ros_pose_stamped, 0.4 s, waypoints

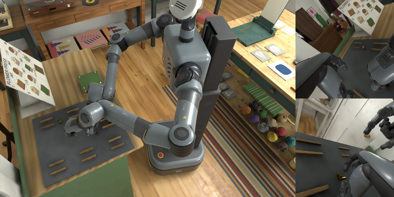R 548 201 31, 4 6 -100, 45 89 7, 12, tips 18 27 108, 26 66 109, 6 44 75, -13 40 67. L 598 281 152, -1 0 -100, -97 25 1, 37, tips 17 -10 123, 27 -82 125, 6 -44 75, -13 -41 67. Base. Camera 363 832 1046, -10 -62 -78, -99 15 0
right_pose: {position: {x: 0.5483, y: 0.2010, z: 0.0310}, orientation: {x: 0.229, y: 0.973, z: 0.033, w: 0.011}}
right_gripper: {position: 0.0116}
right_thumb: {thumb_x: 0.0175, thumb_y: 0.0267, thumb_z: 0.1076}
right_index: {index_x: 0.0257, index_y: 0.0656, index_z: 0.1087}
right_middle: {middle_x: 0.0056, middle_y: 0.0439, middle_z: 0.0749}
right_ring: {ring_x: -0.0131, ring_y: 0.0403, ring_z: 0.0668}
left_pose: {position: {x: 0.5976, y: 0.2814, z: 0.1517}, orientation: {x: 0.612, y: -0.791, z: -0.001, w: 0.005}}
left_gripper: {position: 0.0369}
left_thumb: {thumb_x: 0.0165, thumb_y: -0.0095, thumb_z: 0.1235}
left_index: {index_x: 0.0268, index_y: -0.0824, index_z: 0.1252}
left_middle: {middle_x: 0.0056, middle_y: -0.0436, middle_z: 0.0747}
left_ring: {ring_x: -0.0131, ring_y: -0.0407, ring_z: 0.0667}
base: {forward: 0.0000, left: 0.0000, turn_left: 0.000}

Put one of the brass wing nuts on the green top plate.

right_pose: {position: {x: 0.5493, y: 0.2052, z: 0.0064}, orientation: {x: 0.230, y: 0.973, z: 0.033, w: 0.011}}
right_gripper: {position: 0.0095}
right_thumb: {thumb_x: 0.0175, thumb_y: 0.0273, thumb_z: 0.1075}
right_index: {index_x: 0.0258, index_y: 0.0653, index_z: 0.1086}
right_middle: {middle_x: 0.0056, middle_y: 0.0432, middle_z: 0.0749}
right_ring: {ring_x: -0.0131, ring_y: 0.0403, ring_z: 0.0669}
left_pose: {position: {x: 0.5978, y: 0.2814, z: 0.1516}, orientation: {x: 0.612, y: -0.791, z: -0.001, w: 0.005}}
left_gripper: {position: 0.0368}
left_thumb: {thumb_x: 0.0168, thumb_y: -0.0101, thumb_z: 0.1240}
left_index: {index_x: 0.0264, index_y: -0.0826, index_z: 0.1252}
left_middle: {middle_x: 0.0056, middle_y: -0.0436, middle_z: 0.0748}
left_ring: {ring_x: -0.0132, ring_y: -0.0406, ring_z: 0.0668}
